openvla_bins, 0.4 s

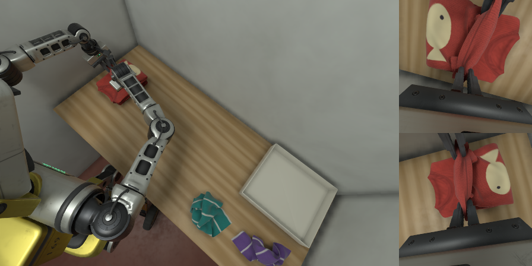R -374 -242 887, -36 -4 93, 67 -70 23, 10. L -461 -329 913, 10 33 94, -63 75 -20, 10. Base. Camera 1653, 8 -34 -94

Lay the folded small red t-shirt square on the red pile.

124 131 131 135 135 131 19 124 131 131 135 133 125 19 128 128 128
